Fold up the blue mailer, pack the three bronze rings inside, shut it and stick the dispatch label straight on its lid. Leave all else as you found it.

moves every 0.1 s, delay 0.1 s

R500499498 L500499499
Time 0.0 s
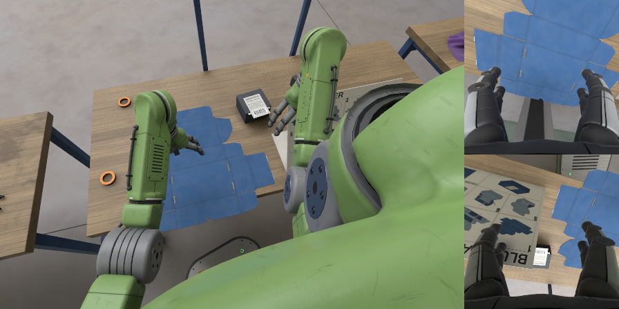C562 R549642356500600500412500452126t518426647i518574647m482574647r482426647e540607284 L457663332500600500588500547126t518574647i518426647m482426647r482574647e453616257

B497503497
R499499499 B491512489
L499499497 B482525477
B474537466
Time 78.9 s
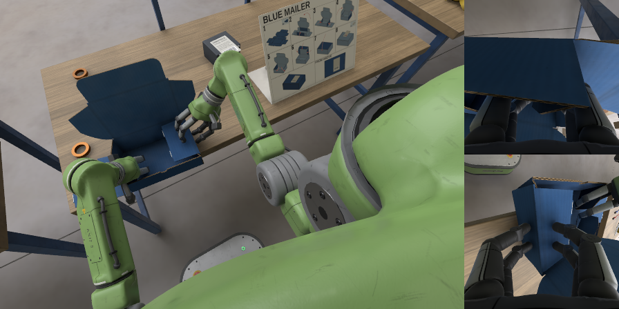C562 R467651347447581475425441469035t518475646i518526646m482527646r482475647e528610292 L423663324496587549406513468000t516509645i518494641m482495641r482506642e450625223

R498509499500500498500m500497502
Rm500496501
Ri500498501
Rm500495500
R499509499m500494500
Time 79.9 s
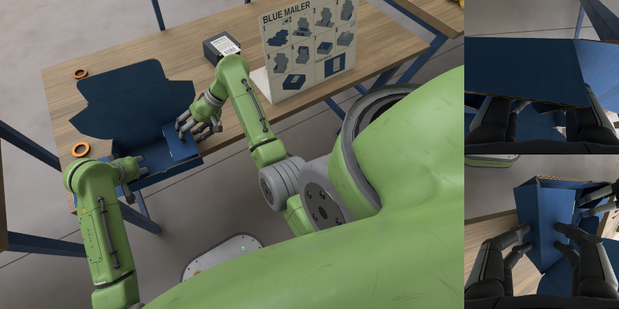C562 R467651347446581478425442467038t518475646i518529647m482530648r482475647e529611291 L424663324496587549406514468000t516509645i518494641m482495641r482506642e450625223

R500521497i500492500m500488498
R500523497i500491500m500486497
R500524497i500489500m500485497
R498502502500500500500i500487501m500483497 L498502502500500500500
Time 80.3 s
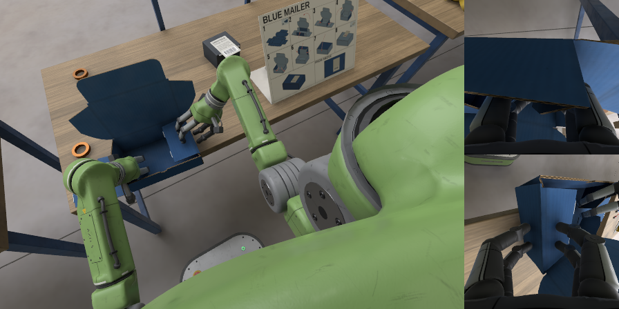C562 R467652348446581478426442467040t518475646i518531646m482532648r482475647e528611291 L423663324496587549406513468000t516509645i518494641m482495641r482506642e450625224

R498501502i500486500m500481496
Ri500485499m500481496
Rm500486496
hold
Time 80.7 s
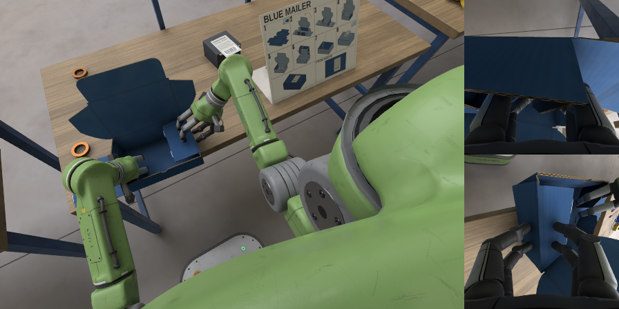C562 R468650347444580477427440467035t518475646i518526648m482525647r482475647e530610290 L424662324495587549406513468000t516509645i518495641m482495641r482506642e451625222

Ri500490498
Rm500489497
Rm500490497 Lt501492497m500498503r500503503
Ri500491497 Lm500491504r500512503
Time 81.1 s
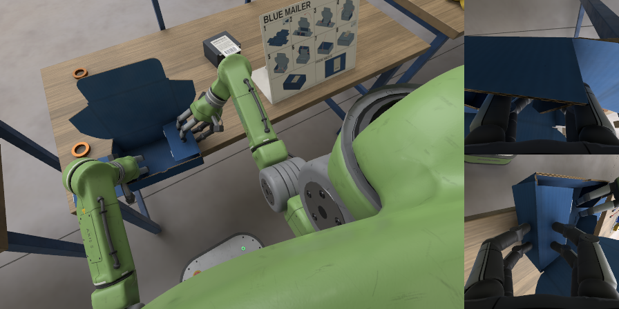C562 R467650347444580477427440467034t518475646i518525648m482523646r482475647e529610291 L424663324496587549406513468000t516509645i518495641m482495641r482506642e450625223

Rm500491497 Lm500491504r500514505
Lr500515504
Rm500492498 Lr500515503
Lr500515503
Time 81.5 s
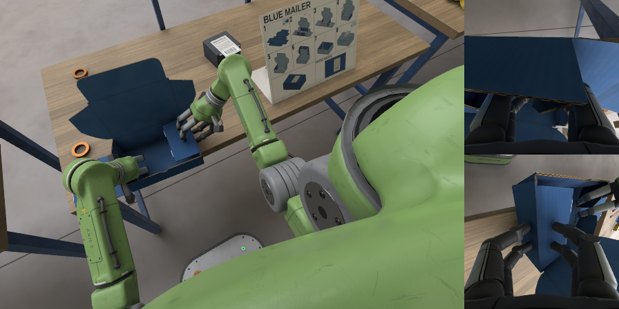C562 R467650347445580478427440467034t518475646i518525647m482523646r482475647e529611291 L424663324496587549406513468000t516509645i518495641m482487646r482519647e450625223

Rm500492498 Lr500516502
Ri500491497m500493498 Lt502493497r500516501
Lr500516500
Rm500493499 Lr500516499
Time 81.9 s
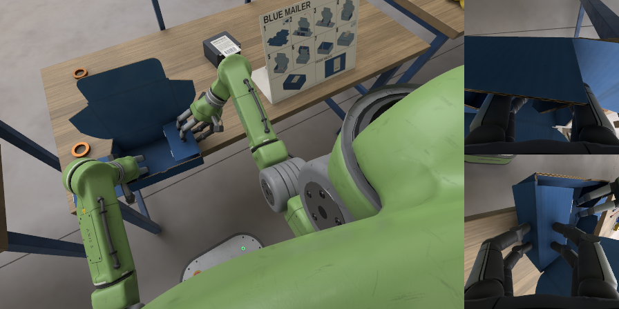C562 R467650347445580478427440467034t518475646i518525647m482523646r482475647e529611290 L424663324496587549406513468000t517509645i518495641m482486646r482540650e450625223

Rm500494499 Lr500516498
hold
hold
Rm500494500
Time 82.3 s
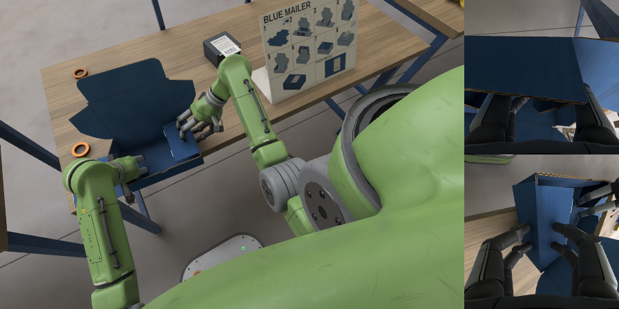C562 R467650347445580478427440467034t518475646i518525647m482524646r482475647e529611290 L424662324495587549406513468000t517509645i518495641m482486646r482556649e450625223

Rm500495500
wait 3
Rm500495500
Rm500496500
hold
L500503500499499499500
Ri500491498 L499502500499496498500
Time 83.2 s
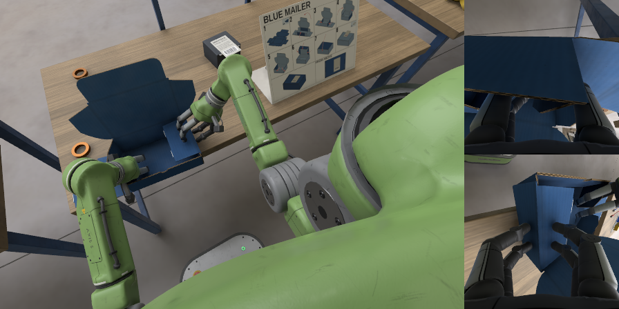C562 R467650347445580478427440467034t518475646i518525646m482524646r482475647e529611290 L424662324495587549406513468000t517509645i518495641m482486646r482558648e450625223

Rm500497500 L498501500500493497500
L496501500500489498500
L494500500499487499500
L493500500498488499500
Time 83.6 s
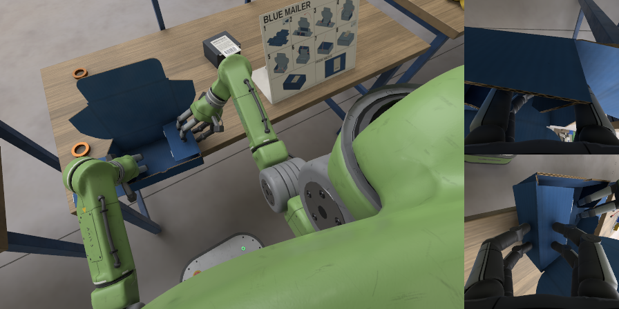C562 R468650347445580478427440467034t518475646i518525646m482524646r482475647e529611290 L422662324491588547412515455000t517510646i518495641m482486646r482558648e450624223

L492501501497492499500
Rm500498500 L491501501496500499500
L492501502496508499500
L495501503496514499500
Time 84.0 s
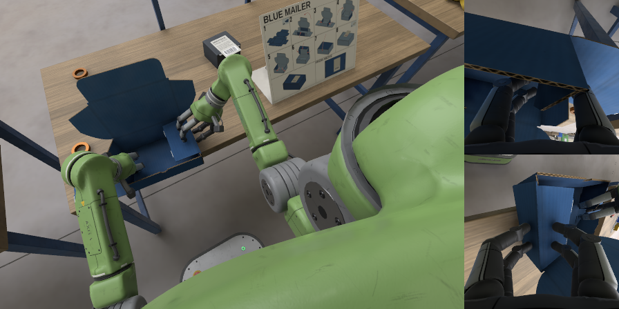C562 R467650347445580478427440467035t518475646i518525647m482524646r482475647e529611290 L419662324491590543414514451000t517510646i518495641m482486646r482558648e449624226

L497501503496515499500r500516496
L499501502497511499500
Lr500516495
Rm500498500 Lt501493497r500515494
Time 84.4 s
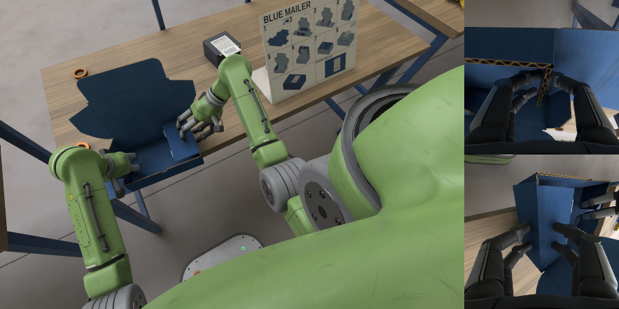C562 R468650347445580478427440467035t518475646i518525647m482524646r482475647e529611290 L418663324499592539407513466000t518510646i518495641m482486646r482573645e447623231

Lr500507498
Rm500499500 Lr500502500
L500501501
Lm500514494r500488504
R501506499500500498500 Lr500484505
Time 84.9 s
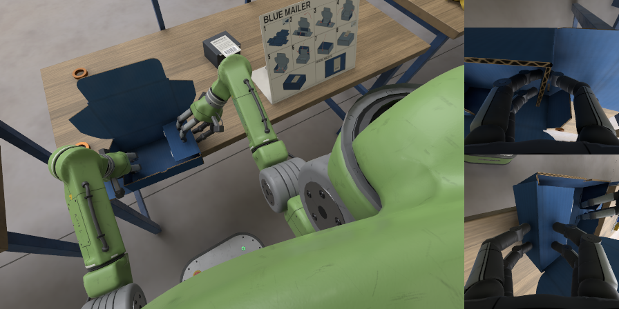C562 R468651347445580478427440467035t518475646i518526647m482525646r482475647e529611290 L418663324499592539407513466000t518510646i518495641m482486646r482580643e447623231

Ri500490498 Lm500514493r500484505
Lm500511494r500484504
Lm500508494r500484503
Lt501493498r500484503
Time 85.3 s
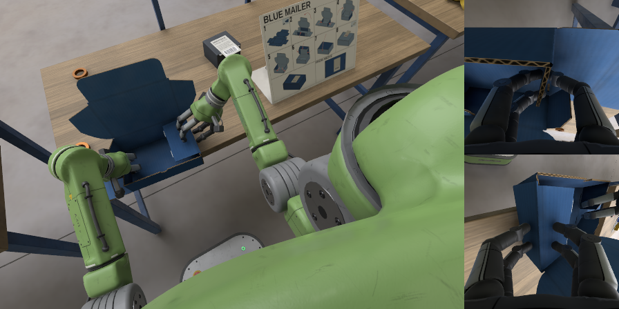C562 R468651347445580478426440468035t518475646i518526647m482525646r482475647e529611290 L418663324498592539407513466000t518510646i518495641m482503638r482560649e447623231

Ri500489498 Lr500484502
Rm500499501 Lr500484500
L500501501r500484500
Lr500484499
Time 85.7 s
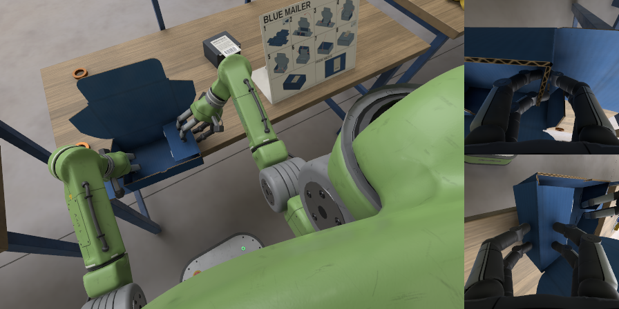C562 R468651347445580478426440468035t518475646i518526647m482525647r482475647e529611290 L418663324498592539407513466000t518510646i518495641m482507635r482541650e447623231

hold
Ri500488497m500498500
hold
hold
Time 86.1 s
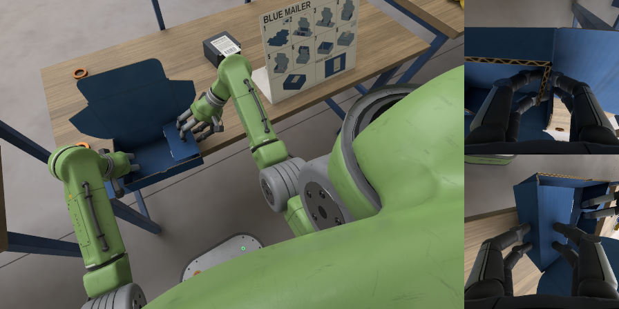C562 R468651347445580478426440468035t518475646i518526647m482525647r482475647e529611290 L418663324499592539407513466000t519510646i518495641m482507635r482529650e447623231

hold
hold
Ri500488497
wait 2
Ri500487497 L500501501500500500500
R501504500 L500502502496500498500
R502503500m500498499 L500503503493500497500
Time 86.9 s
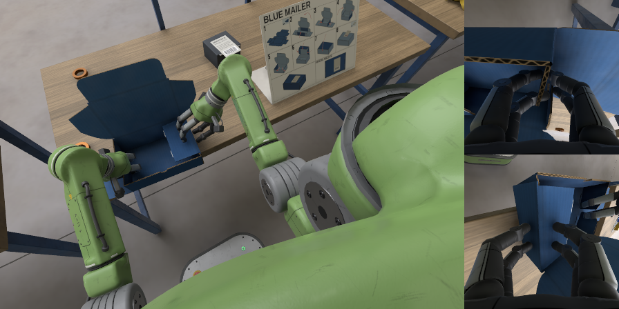C562 R468651347445580478426440468035t518475646i518526647m482525647r482475647e529611290 L418663324499592539407513466000t518510646i518495641m482507635r482528650e447623231

R502501500 L500503503492500496500
R503500500 L500503502493500496500
Ri500489497 L500503501495500498500
R502502500i500490497m500501501
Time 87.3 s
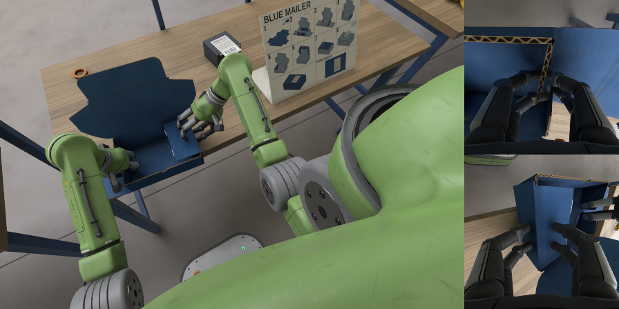C562 R468650347445581478426441468032t518475646i518523646m482523646r482475647e530610290 L418663325503596529408514464000t518510646i518495641m482507635r482528650e445620237

Ri500491497
hold
Ri500492498m500501500
Ri500493498
Lr500488497
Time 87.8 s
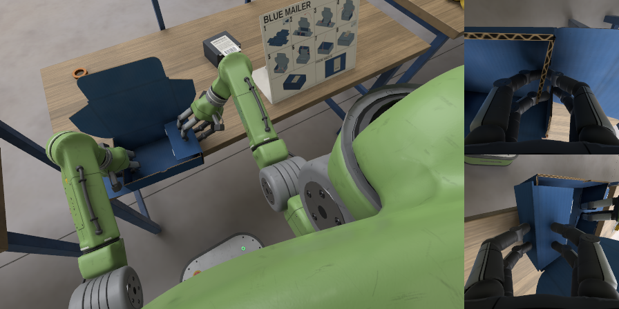C562 R468650347445581477426441468032t518475646i518522646m482525647r482475647e529610290 L418663325503596528408513464000t518510646i518495641m482507635r482528650e444619238

Rt500501500i500494499 Lr500485497
Ri500494499 Lr500485496
Ri500495499 Lm500502499r500485496
Ri500495499 Lm500505497r500485495
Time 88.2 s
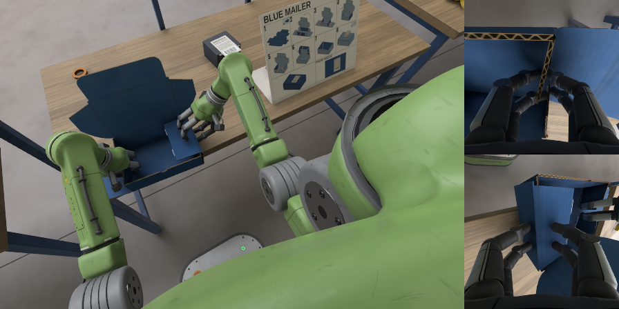C562 R468650347445581477426441468032t518475647i518523646m482525647r482475647e529610290 L418663325503596528408513464000t518510646i518495641m482504636r482521649e444619238

Lm500507496
Ri500495500 Lm500510495r500487496
Ri500496500 Lm500510494
hold
hold
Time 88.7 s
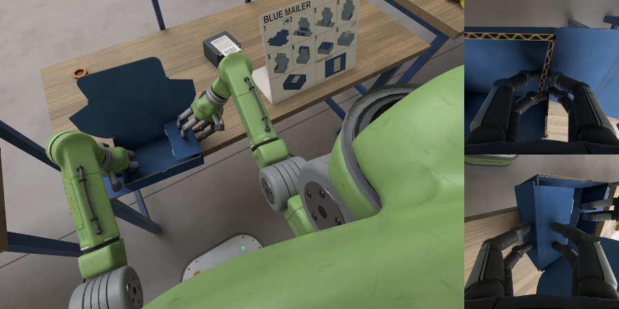C562 R468650347446581477426441468033t518475647i518524646m482525647r482475647e529610290 L418663325503596528408513464000t518510646i518495641m482505636r482521649e444619238

Ri500496499 L501503501494499500500
L501504502488499501500
Ri500497499 L501505503484499501500
L501505503484499501500
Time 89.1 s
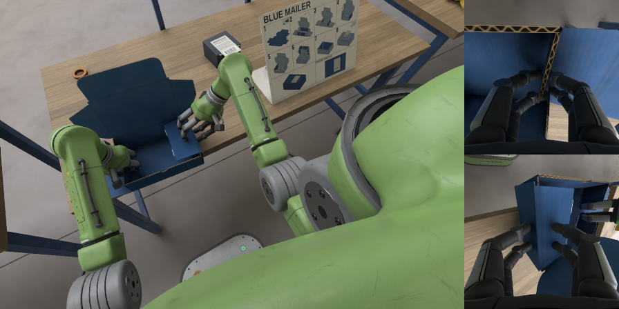C562 R468650347446581478426441468032t518475647i518523646m482525647r482475647e529610290 L418664325501598517408507462000t518510646i518495641m482506635r482521649e443616245

Ri500498500 L501504503485499501500
L501504502488500501500
L501503501492500500500m500502499
Ri500498500 L501503499
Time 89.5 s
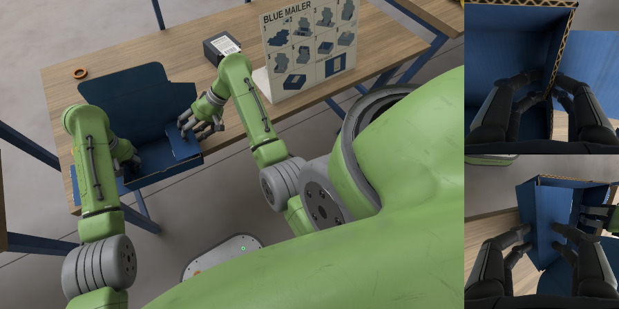C562 R468650347446581478426441468033t518475647i518524646m482525647r482475647e529610290 L418664325498600499408498461000t519511647i518496641m482506635r482520648e441611254

L501503499499500499500t501492497m500503498r500491498
Ri500498500 Lm500506497r500493498
Ri500499500 Lm500508496
R500503498499500500500 Lm500509495
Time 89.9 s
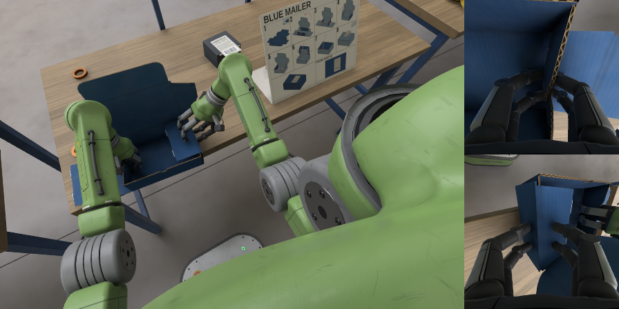C562 R469650347446581478426441468033t518475647i518524647m482525647r482475647e530610290 L418664325498600497408497461000t519511647i518497641m482505635r482519648e441611254

R500505497499500501500
R500506497498501501500
R500507497
R500508498m500499500
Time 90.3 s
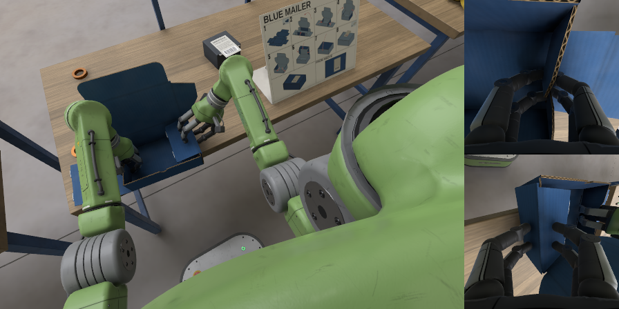C562 R468652347445580476426440470034t518475647i518525647m482526647r482475647e530611290 L418664325498600497408497461000t519511647i518497641m482506635r482520647e441611254

R500508498500500500500
R500508499500500501500
R500509499
R501510499499499501500m500497500
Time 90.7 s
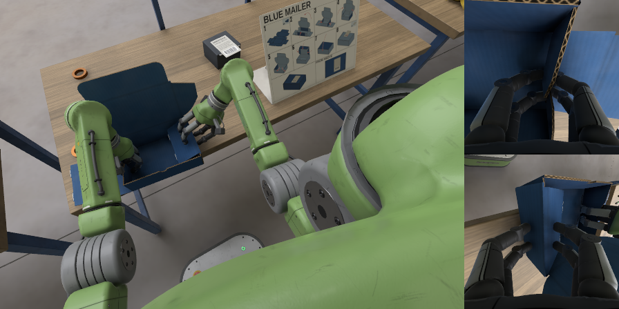C562 R468654347443579476427439470035t518475647i518526647m482527647r482475647e530611290 L418664325498600497408497461000t519511647i518497641m482506635r482520647e441611254

R501510499499500501500
R501510499m500497499
R500509499501500498500i500496499m500496499 Lm500501499r500494499
R500508499i500495499 Lt501492497m500502499
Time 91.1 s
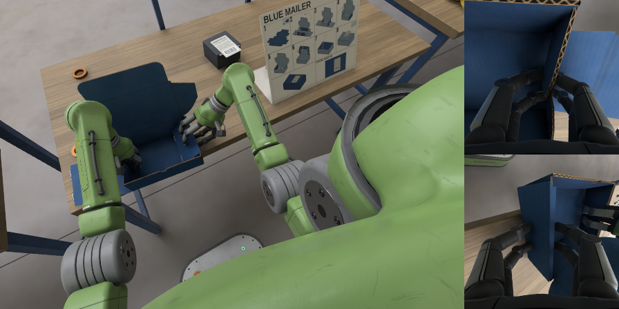C562 R468657347442578475428437470035t518475647i518527647m482527647r482475647e530613290 L418664326498600497408497461000t519511647i518497641m482506635r482520647e441611254

R500506499501500498500m500495499 Lm500503498
Lm500505498r500495499
Ri500495499 Lm500507497
Rt500499500m500495500 Lm500508496
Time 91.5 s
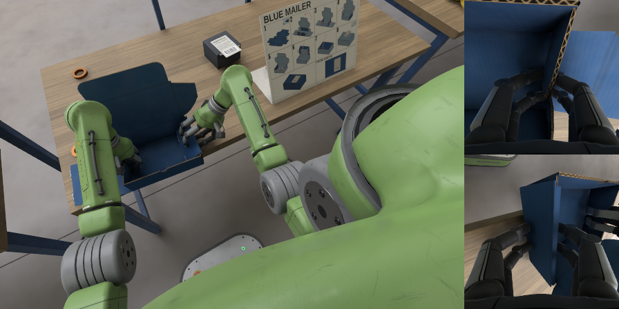C562 R468658346444579476427439470034t518475647i518526647m482526646r482475647e530613289 L418664325498600497408497461000t519511647i518497641m482505635r482520647e441611254

hold
R500501499500500499500
R500503499501500496500
R499504499503500493500m500496499
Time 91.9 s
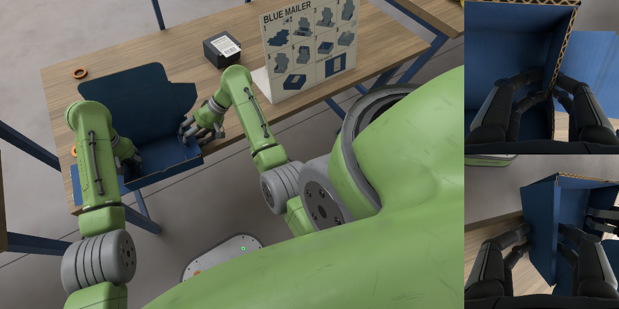C562 R468659346445580476426440469034t518474647i518525646m482525647r482475647e530613289 L418664325498600497408497461000t519511647i518497641m482506635r482520647e441611254

R497506498506500486500
R495507497509500480500
R494508497511500476500t500501500
R495507497511500476500i500497500
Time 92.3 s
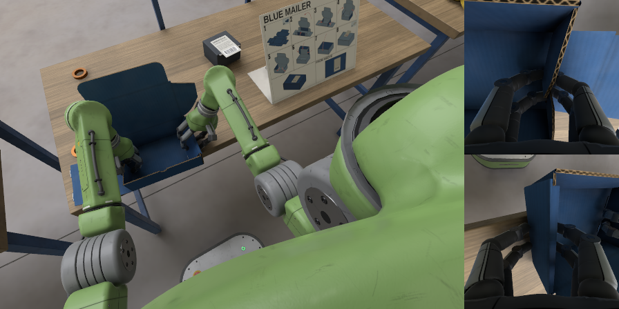C562 R467661346463591484416460465034t518474647i518524646m482524646r482475647e527613289 L418664325498600497408497461000t519511647i518497641m482506635r482520647e441611254

R497504498507500484500i500498500
R499501499503500493500
Ri500499500m500499500
hold
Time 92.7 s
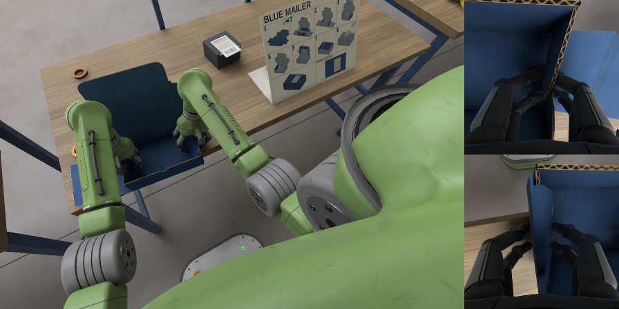C562 R467663345482598492410480462032t518475647i518523646m482523646r482475647e523612289 L418664325498600497408497461000t519511647i518497641m482506635r482520647e441611254

Rt500502500r500503500
R499500499503500494500t500505500i500501500m500501500r500506500
R497500498505499488500
R498499499505499490500t500501500i500499500m500499500r500502500
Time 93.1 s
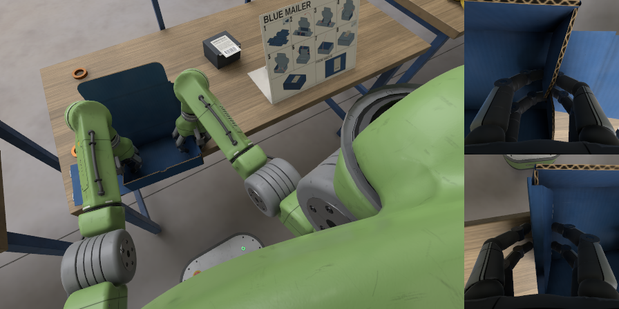C562 R467663345487599494409486462031t518477647i518524646m482524646r482477647e522611289 L418664325498600497408497461000t519511647i518497641m482506635r482520647e441611254

R500499500t500511496i500482495m500482495r500516494
R502499500t500522490i500466485m500466485r500532484
R503500500500500500500t500530485i500458476m500458476r500542475
R503499501t500526486i500465479m500465479r500538477
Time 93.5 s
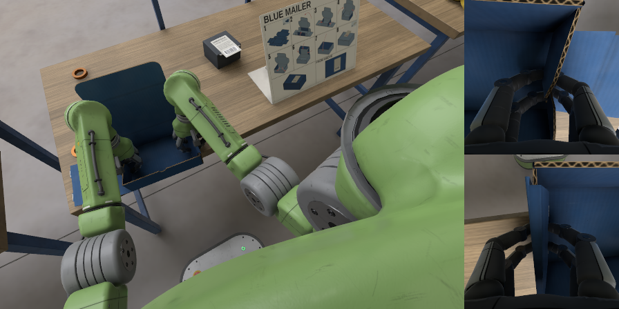C562 R468663346494600497408493461004t518488643i518508641m482508641r482488643e520611289 L418664325498600497408497461000t519511647i518497641m482508634r482522648e441611254

Rt500522489i500473484m500473485r500534480
R502498501i500472484
R503498500m500472484r500533481
hold
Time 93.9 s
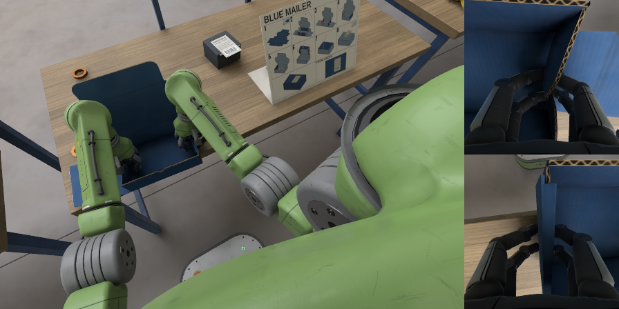C562 R468662346493600497408493461003t518490643i518509643m482509643r482490643e521610289 L418665325498600497408497461000t519511647i518497641m482508634r482521648e441611254

R502498500i500470482m500470482
hold
R502498500
hold
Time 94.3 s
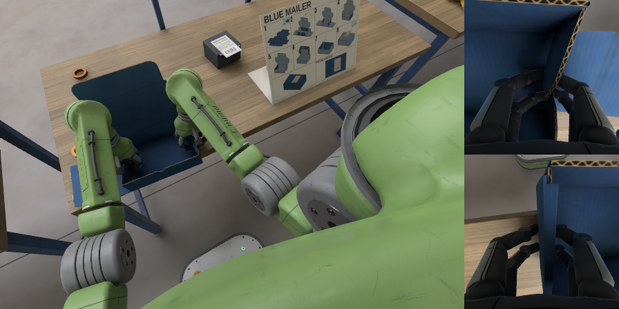C562 R469662346493600497408493461003t518490643i518510643m482509643r482491643e521610289 L418664325498600497408497461000t519511647i518497641m482508634r482521647e441611254

R502499500
hold
hold
R500499499
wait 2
R501500500
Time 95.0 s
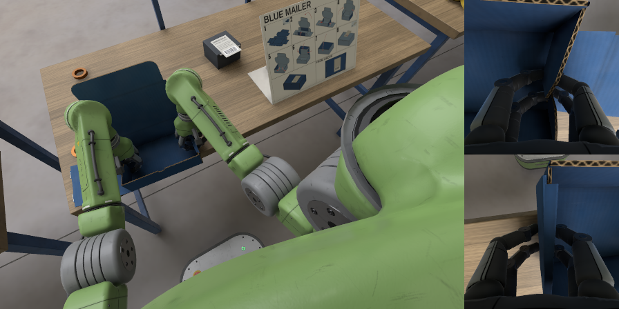C562 R468662346493600497408493461003t518490643i518509643m482509643r482490643e521610289 L418664325498600497408497461000t519511647i518497641m482508634r482521647e441611254

Rt500518490i500472484m500472484r500529482
Rt500508496i500486494m500487494r500514493
Rt500499500i500499500m500499500r500500501
Ri500501500m500501500r500499500
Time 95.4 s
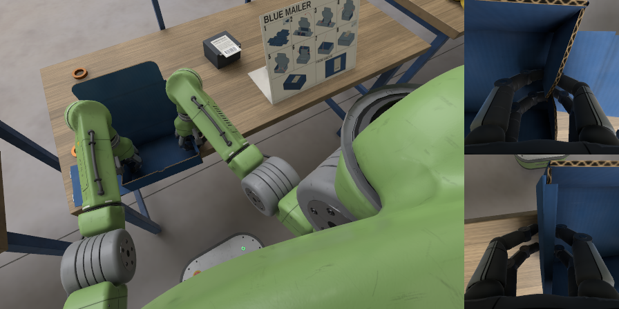C562 R469662346493600497408493461005t518489643i518510643m482510643r482489644e521610289 L418664325498600497408497461000t519511647i518497641m482507634r482521647e441611254

Rt500499500i500501500m500501500r500499500
Rt500498499i500501499m500501499r500499499
Rt500496500i500503500m500503500r500497500
R500499499t500497500r500497500
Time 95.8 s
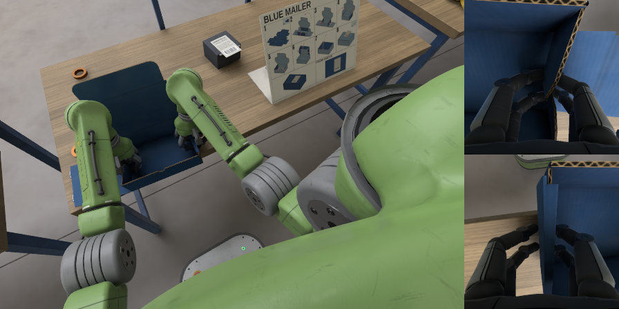C562 R469662346493600497408493461011t518487643i518513644m482513643r482487644e521610289 L418664325498600497408497461000t519511647i518497641m482507634r482521647e441611254

Ri500502500m500502500
Rt500498501i500503500m500503500r500496500
Rt500496502i500505501m500505501r500494501
Rt500494502i500506502m500506502r500494502
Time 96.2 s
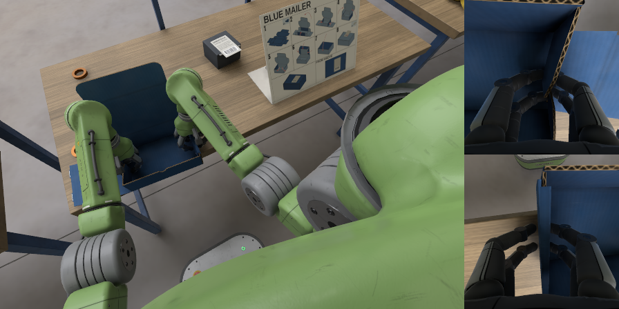C562 R469662346493600497408493461018t518483644i518517644m482517644r482483644e521610289 L418664325498600497408497461000t519511647i518497641m482507635r482521647e441611254

Rt500495502i500505502m500505502r500495502
Rt500496502i500504502m500504502
Rr500498501
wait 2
Rr500499500
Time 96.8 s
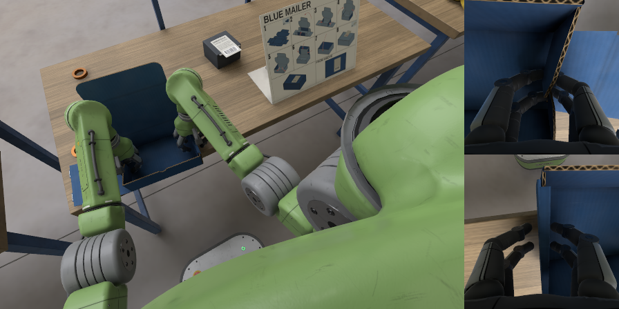C562 R469662346493600497408493461029t518477647i518522647m482522646r482478647e521610289 L418664325498600497408497461000t519511647i518497641m482507635r482521647e441611254

R501498498
hold
hold
hold
R500483501501500498500t500498500i500503500m500503500r500498500
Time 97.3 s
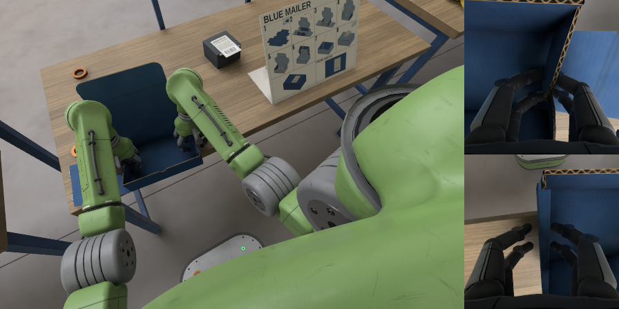C562 R469661346493600497408493461029t518477647i518522647m482522646r482477647e521610289 L418664325498600497408497461000t519511647i518497641m482507635r482521647e441611254

R499466502502499496500
R496455501502499496500i500502500m500502500e489482508
R494459497501500496500e488486508
R487474493501500497500e487490506
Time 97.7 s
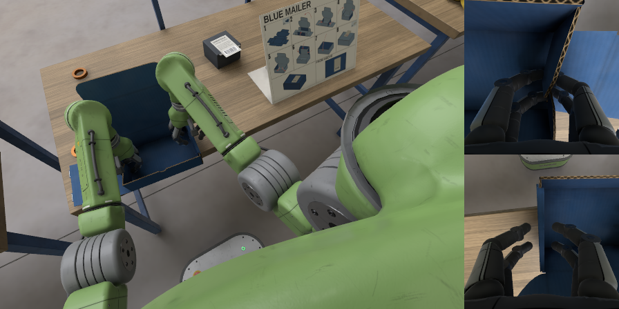C562 R468646346498600499408498460034t518475647i518525647m482525646r482475647e518604291 L418664325498600497408497461000t519511647i518497641m482507635r482521647e441611254

R481491491e488494503
R485503492e492501501
R493507496
R499511499
